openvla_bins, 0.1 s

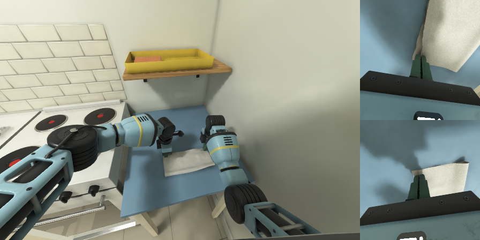R 146 164 699, -8 73 67, 24 67 -70, 2. L -80 192 671, -7 78 63, 23 62 -75, 2. Base. Head -3 40. Camera 1401, 0 -76 -64

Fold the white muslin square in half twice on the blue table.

128 128 128 128 128 128 0 128 128 128 128 128 128 0 128 128 128 128 128
